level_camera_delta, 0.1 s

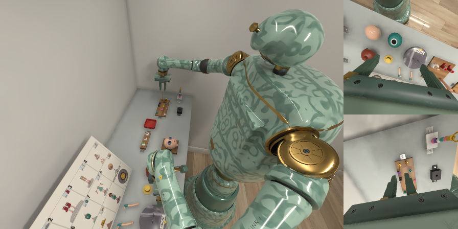R -34 693 993, 0 100 -1, 99 0 -15, 22. L -10 669 252, 1 100 0, -1 0 -100, 110. Base. Camera 1675, 4 70 72, 100 -5 0

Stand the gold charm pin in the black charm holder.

R499509501 L500501500 B500500500
